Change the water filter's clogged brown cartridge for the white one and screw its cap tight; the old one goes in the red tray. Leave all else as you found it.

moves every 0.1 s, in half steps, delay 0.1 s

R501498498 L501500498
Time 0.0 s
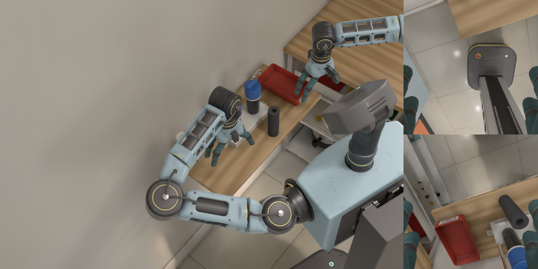C555 R562833522500600500415500448112t519434631i519566631m481566631r481434631e638773513 L490824459500600500585500552112t519566631i519434631m481434631r481566631e453781394

B504500505
B513501518
B525503536
L494502503 B535504552
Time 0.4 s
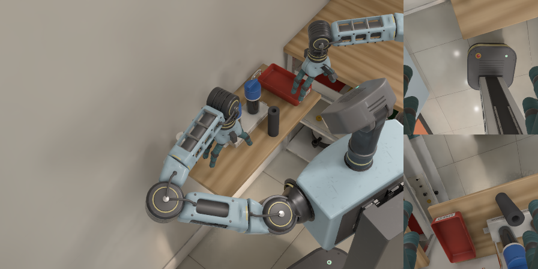C555 R557832524499600500416500445112t519434631i519566631m481566631r481434631e634773516 L488824458500600500583500555112t519566631i519434631m481434631r481566631e452781393

R491504504 B543505562
B546506566
B545506565
B540505558
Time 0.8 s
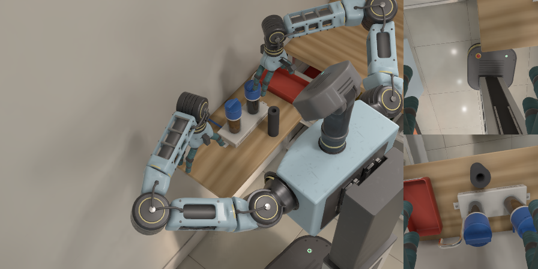C555 R522834533500600499428500431112t519434631i519566631m481566631r481434631e603773537 L466825456500600500572500569112t519566631i519434631m481434631r481566631e445781385

B532504545
B520502529
hold
hold
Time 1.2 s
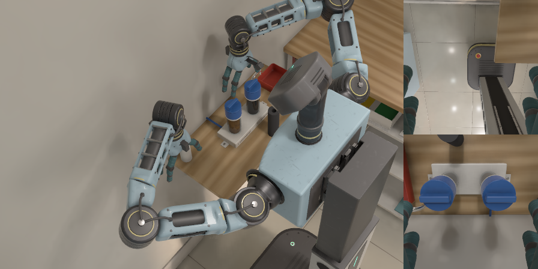C555 R500833534501600500437500423112t519434631i519566631m481566631r481434631e577773550 L453825451501600500563500577112t519566631i519434631m481434631r481566631e440781376

hold
hold
hold
hold
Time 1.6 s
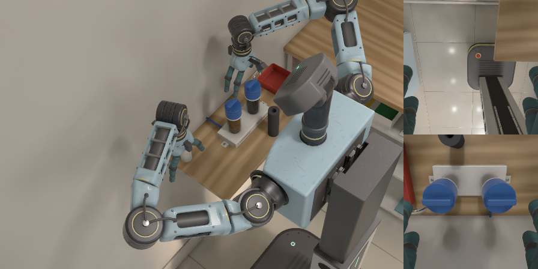C555 R502833533500600500436500423112t519434631i519566631m481566631r481434631e576773550 L456824450500600500563500577112t519566631i519434631m481434631r481566631e440781376

hold
hold
R507498499500498500500t500501500i500499500m500499500r500501500 L507498499t500499500i500501500m500501500r500499500
R513500514500490500500t500512500i500488500m500488500r500512500 L514502517500506500500t500488500i500512500m500512500r500488500
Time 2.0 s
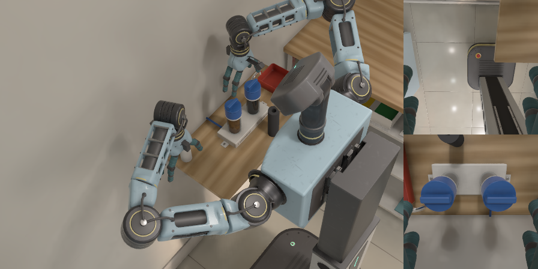C555 R501833534500600500436500423112t519434631i519566631m481566631r481434631e576773550 L454824451500600500563500577112t519566631i519434631m481434631r481566631e440781377

R521504532500478500500 L521504539500514500500
R536506559500460500500t500511500i500489500m500489500r500511500 L536508571500524500500t500489500i500511500m500511500r500489500
R551508581500444500500t500510499i500490499m500490499r500510499 L551510597500530500500t500489500i500511500m500511500r500489500
R563510597500434500500t500511500i500489500m500489500r500511500 L562512615500536500500t500498500i500503500m500503500r500497500
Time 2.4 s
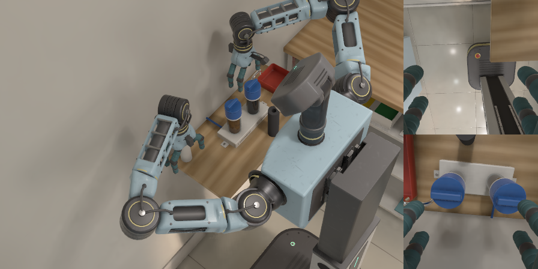C555 R504834538500600500444500417093t519446631i519555632m481555632r481445632e579775551 L457825456500600500568500573093t519554631i519445631m481445631r481555631e439780382

R568510607500428500500t500511500i500489500m500489500r500511500 L569512623502538501500t500489501i500517501m500517501r500483501e507482639
R571510611502424501500t500512500i500489500m500489500r500511500 L570514624502540501500t500496500i500504500m500504500r500496500e518486640
R570510608502424501500t500512500i500489500m500489500r500511500 L570514624503542499500t500497499e529488637
R568510604503426499500t500501500i500499500m500499500r500501500 L570514624503542499500t500496499i500506499m500506499r500494499e538496636
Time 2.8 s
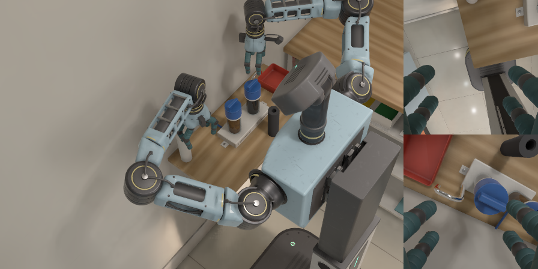C555 R515835557499600499484499401065t519460631i519542631m481542631r481458631e590781552 L468827477500600499583501556072t519545632i519456632m481456632r481544632e439777404

R563510597503432499500t500507499i500488499m500488499r500512499 L569514626503542499500t500486499i500521498m500521498r500478498
R552506579503444499500t500503500i500496500m500496500r500504500 L568514625503542499500t500501500i500499499m500499499r500501499
R539504558503458499500t500504500i500495500m500495500 L568514625503542499500
R523502533503474499500t500507499i500490498m500490498r500510498 L568514625504542500500i500488500m500488500
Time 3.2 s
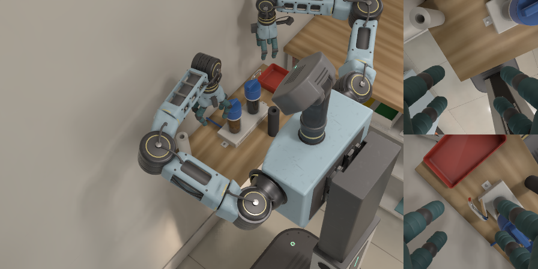C555 R524837570499600499517499401052t519466631i519534631m481534631r481466631e598786551 L477829495500600498592501538054t519537631i519466631m481466631r481533631e446777425

R512500516t500499500i500499500m500499500r500501500 L567516622504542500500
Rt500499500 L564524616504542500500t500501500
R501498498500498500500 L557536603503540499500
L541546574503534499500
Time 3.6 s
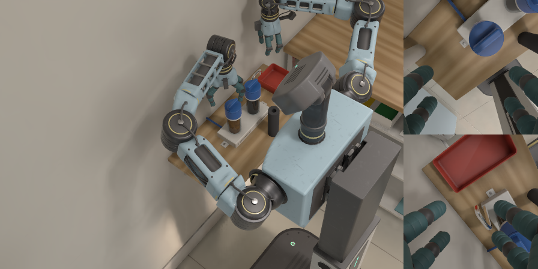C555 R527838575500600500528500404048t519468631i519531631m481531631r481469631e599787551 L489833517500600499599500513075t519546631i519455631m481455631r481545631e459780444

L524550543503528499500
L511536518
hold
L501506498503504502500
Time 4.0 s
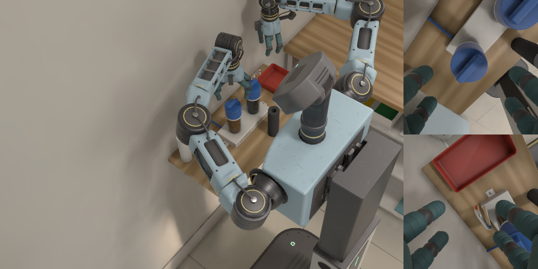C555 R526838575500600500528500404049t519467631i519532631m481532631r481467631e599787551 L493840525500600499600500499075t519546631i519455631m481455631r481545631e468785452

hold
L501500498
L499500497500500500500
hold
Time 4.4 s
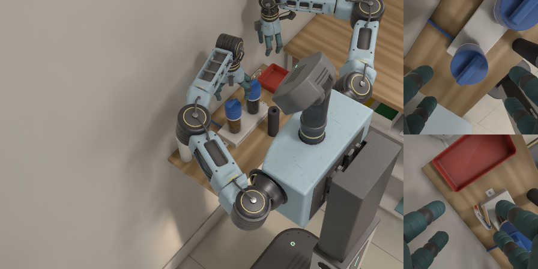C555 R526838575500600500528500404049t519467631i519532631m481532631r481467631e599787551 L493840525499600500600501498075t519546631i519455631m481455631r481545631e468785452

hold
L500498496
hold
R502496497 L501498494
R501496494 L502496492
hold
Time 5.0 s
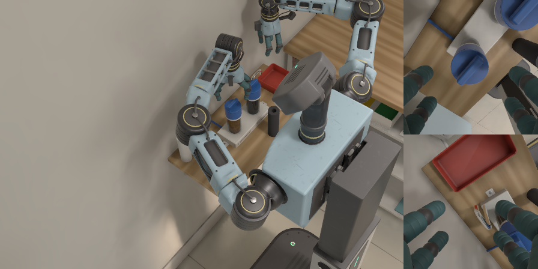C555 R526838575500600500528500404049t519467631i519532631m481532631r481467631e599787551 L493840525500600500600500498075t519546631i519455631m481455631r481545631e468786452

hold
hold
hold
L499516497t500495500i500505500m500505500r500494500
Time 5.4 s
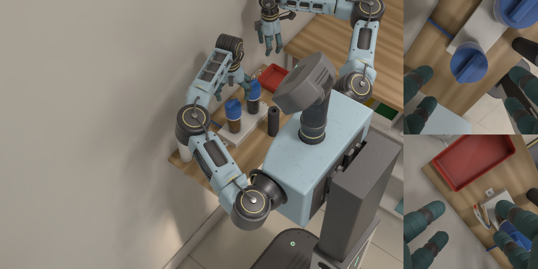C555 R526837575500600500528500404049t519467631i519532631m481532631r481467631e599787551 L493840525500600500600500498075t519546631i519455631m481455631r481545631e468785452

L499534497500498500500
L497554496t500495500
L497568496500496500500t500495500i500505500m500505500r500494500
L497576496t500495500i500505500m500505500r500494500
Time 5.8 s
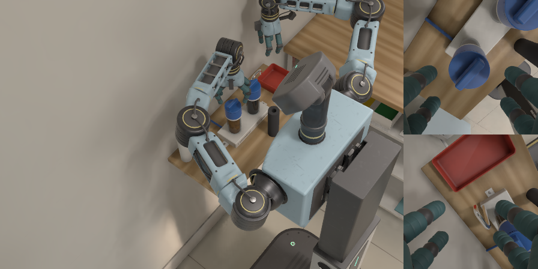C555 R526837575500600500528500404049t519467631i519532631m481532631r481467631e599787551 L493846525500600499600500499066t519541631i519459631m481459631r481540631e467787452

L499578497t500495500i500505500m500505500
L499568497t500495500i500505500m500505500r500495500
L499554497t500495500i500505500m500505500r500495500
L500534496503500499500t500495500i500505500m500505500r500495500
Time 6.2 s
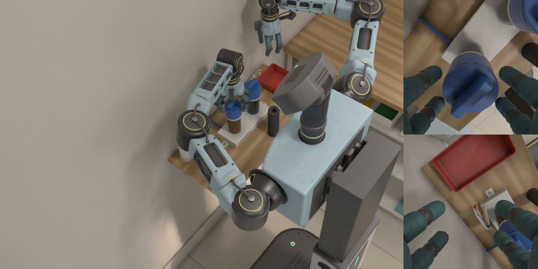C555 R526837575500600500528500404049t519467631i519532631m481532631r481467631e599787551 L492858525500600499600500500054t519535631i519464631m481464631r481535631e467793453

Lt500495500i500505500m500505500r500495500
Lt500495500i500505500m500505500r500495500
Lt500495500i500505500m500505500r500500501
Lt500499500i500501500m500501500r500499500
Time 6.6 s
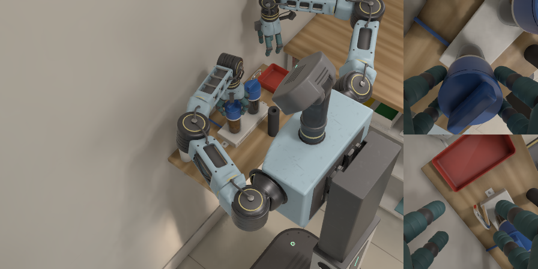C555 R527837575500600500528500404049t519467631i519532631m481532631r481467631e599787551 L492861525500600500600500500045t519530631i519469631m481468631r481531631e467795453

L499500497500498500500t500490497i500516496m500516496r500484496
L501500498500488500500t500480494i500530490m500530490r500469490
L501500498500478500500t500473490i500539483m500540483r500461483
L499500497500480500500t500475491
hold
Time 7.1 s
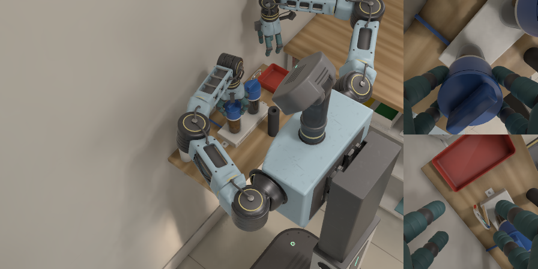C555 R526837575500600500528500404049t519467631i519532631m481532631r481467631e599787551 L492861525500600500600500505040t519528630i519471631m481470631r481528631e467795453

L499498497
hold
hold
L501498498500468500500
L501498498500440500500
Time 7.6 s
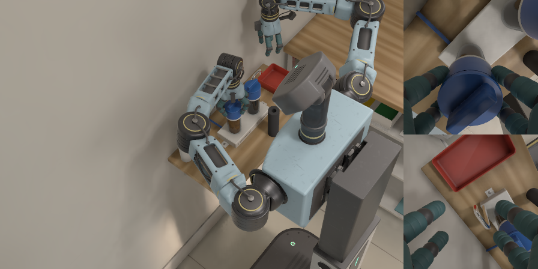C555 R527837575500600500528500404049t519467631i519532631m481532631r481467631e599787551 L492861525500600500600500509039t519527630i519472631m481471631r481528631e467795453

L501498498500418500500
L501498498500410500500
L501498498502406501500
L501498498502410501500
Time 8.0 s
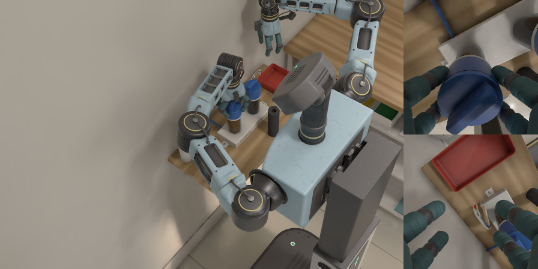C555 R526837575500600500528500404049t519467631i519532631m481532631r481467631e599787551 L492861525500600500590500544039t520527630i519472631m481471631r481528631e467795453

L501498498502434501500
hold
hold
hold
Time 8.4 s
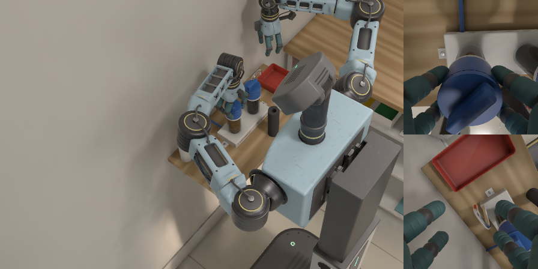C555 R526837575500600500528500404049t519467631i519532631m481532631r481467631e599787551 L492861525500600500567500574039t520527630i519471631m481471631r481528631e467794453

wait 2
Lt499482495i501529490m501530490r501471490
L501496498t500494499i500510498m500511498r500490498
L501490498503500502500t500501500i500499500m500499500r500501500
L502480497506500506500t500503500i500497500m500497500r500503500
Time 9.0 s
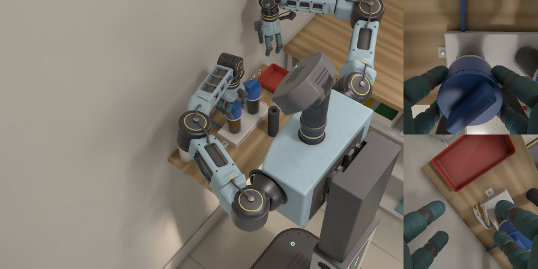C555 R526837575500600500528500404049t519467631i519532631m481532631r481467631e599787551 L492861525500600500564500577041t520528630i519470631m481469631r481529631e467794453

L503452495515500518500t500505500i500496500m500496500r500505500
L505426491526502528500t499511501i500491500m500492500r500510500
L500420479535502540500i500491500m500491500e488410473
L493428467538500547500t499506501i500494500m500495500r500506500e487408465
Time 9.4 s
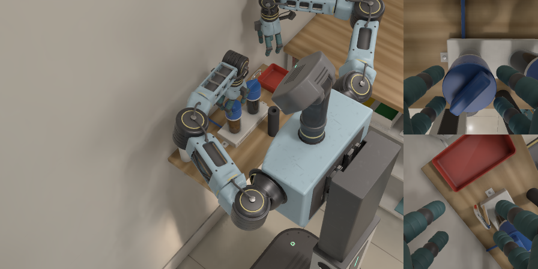C555 R526837575500600500528500404049t519467631i519532631m481532631r481467631e599787551 L493853525490599509565500576055t519535631i519464631m481463631r481535631e466789451

L485452457540500548500i500498500m500499500
L481474455537500544500
L486498472527500533500
L491516495518500521500
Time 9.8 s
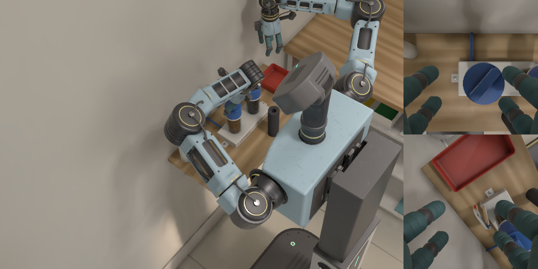C555 R527837575500600500528500404049t519467631i519532631m481532631r481467631e599787551 L490846520468591528565500576062t519539631i519460631m481460631r481539631e464775446

R501498498 L488526521
L478528536
L458520529
L446508511
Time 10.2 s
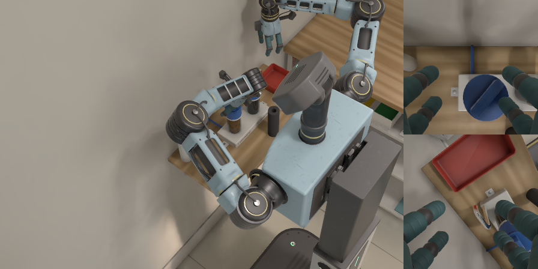C555 R527837575500600500528500404049t519467631i519532631m481532631r481467631e599787551 L487849523459585534565500576062t519539631i519460631m481460631r481539631e465775447

L444500480
L453498458
L479498443r500496501
L509498439r500493501
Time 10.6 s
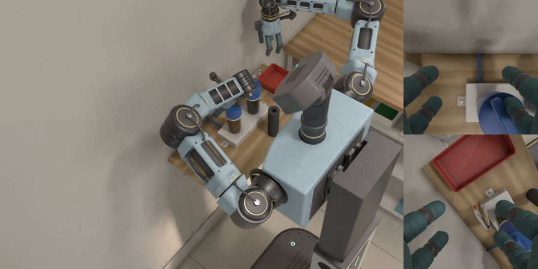C555 R527837575500600500528500404049t519467631i519532631m481532631r481467631e599787551 L480850522460585535565500576062t519539631i519460631m481461631r481544631e461776444

L539498451r500490501
L562500471r500488500
L565498502r500493500
L552498534
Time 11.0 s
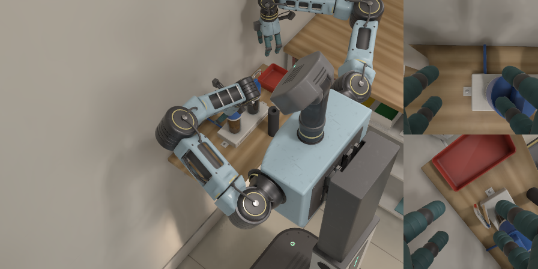C555 R526837575500600500528500404049t519467631i519532631m481532631r481467631e600787551 L482850515460585535564499577062t519539631i519460631m481461631r481536631e460773441

L521498553r500502500
L489498556r500506500
L459498541r500511501
L438498520r500513501
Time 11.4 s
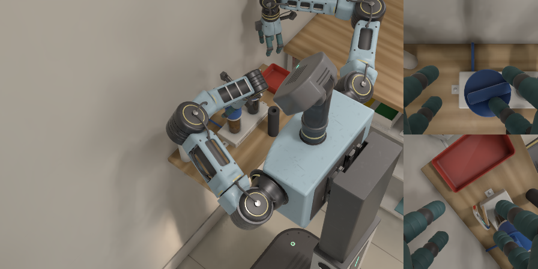C555 R527837575500600500528500404049t519467631i519532631m481533631r481467631e599787551 L489849521460585534565500576062t519539631i519460631m481461631r481528630e465776447

L439498486r500509500
L453498458r500504500
L480496441e474478465
L510496437r500496500
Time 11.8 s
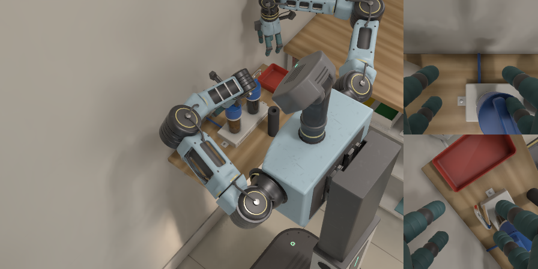C555 R526837575500600500528500404049t519467631i519532631m481533631r481467631e599787551 L479849521460585535565500576062t519539631i519460631m481461631r481548631e461776444

L541498452r500491500
L563498469r500489500
L569500500r500492500
L553498532
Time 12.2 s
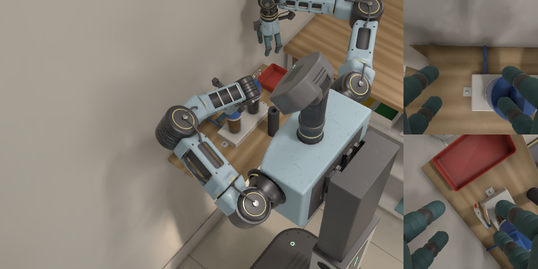C555 R526837575500600500528500404049t519467631i519532631m481533631r481467631e600787551 L484849515459585535564499577062t519539631i519460631m481461631r481536631e460773441

L520500555
L488500558r500506501
L459498541r500509501
L442498518r500511501
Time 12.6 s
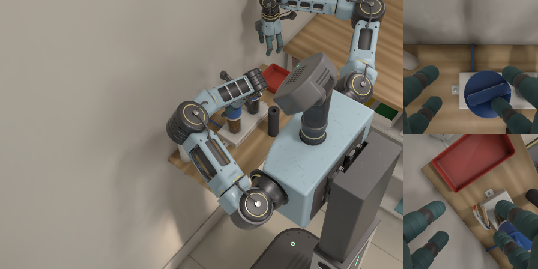C555 R527837575500600500528500404049t519467631i519532631m481533631r481467631e599787551 L488849522460585534565500576062t519539631i519461631m481461631r481533631e465775447

L442498486r500507501
L453498458r500503500
L480498441r500499500
L509498439r500495500
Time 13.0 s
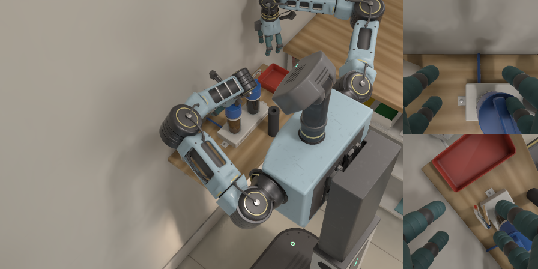C555 R527837575500600500528500404049t519467631i519532631m481533631r481467631e599787551 L480848522460585534565500576062t519539631i519460631m481461631r481546631e461775443

L539490451r500490501
L561482468r500488501
L567474494495504497500r500491500
L557468525492504493500
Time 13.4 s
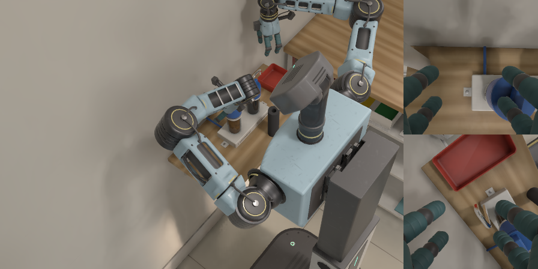C555 R526837575500600500528500404049t519467631i519532631m481533631r481467631e600787551 L484847515459585534564499577062t519539631i519460631m481461631r481536632e460772441

L542478544485502482500r500502500
L532492550476502473500r500505500
L522508542469500462500r500504500
L516518532464500457500r500504500
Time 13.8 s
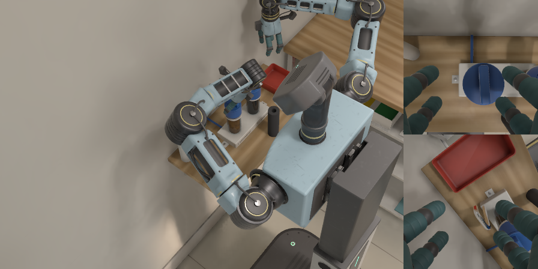C555 R527837575500600500528500404049t519467631i519532631m481533631r481467631e599787551 L491844521468591526564501576062t519539631i519461631m481461631r481536631e464774446

L507536520464500454500
L501550510465502455500
L498552503472502464500
L497544501481500473500
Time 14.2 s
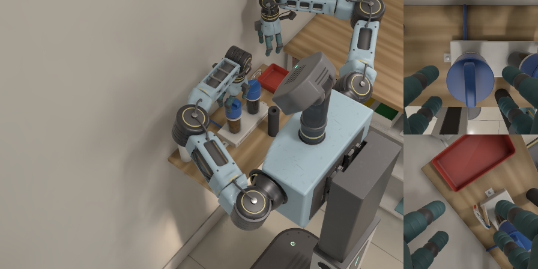C555 R527837575500600500528500404049t519467631i519532631m481533631r481467631e599787551 L493850525491599507565501576062t519539631i519460631m481461631r481539631e466784451

L499528497
L500514496
hold
hold
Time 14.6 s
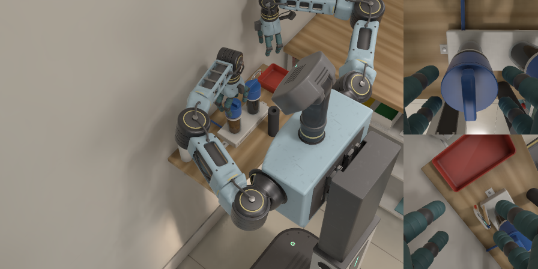C555 R526837575500600500528500404049t519467631i519532631m481533631r481467631e599787551 L493855525500600500565500576062t519539631i519460631m481461631r481539631e467790452

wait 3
L499498497
L498498499
hold
hold
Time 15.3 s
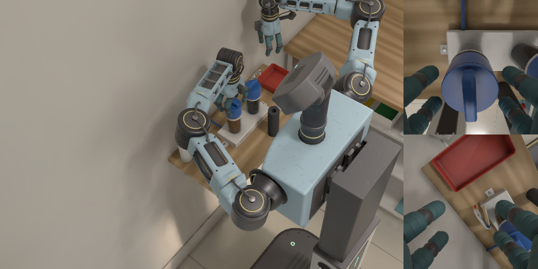C555 R527837575500600500528500404049t519467631i519532631m481533631r481467631e599787551 L492855525500600500564500576062t519539631i519460631m481461631r481539631e467790452

hold
hold
L501508494t500495500i500505500m500505500r500495500
L501514494
L501520494500498500500i500505500
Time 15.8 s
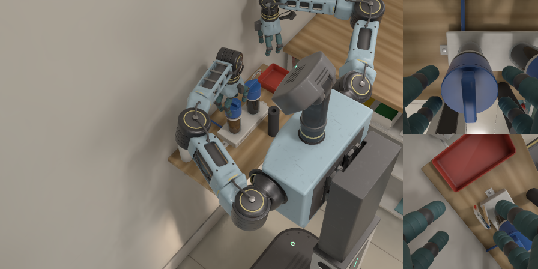C555 R527837575500600500528500404049t519467631i519532631m481533631r481467631e599787551 L492855525500600500564500576061t519538631i519461631m481461631r481539631e467791453

L500520496t500495500i500505500m500505500r500495500
L500516496500496500500t500495500i500505500m500505500r500495500
Lt500495500i500505500m500505500r500495500
L500504496500496500500t500494500i500505500m500505500r500495500
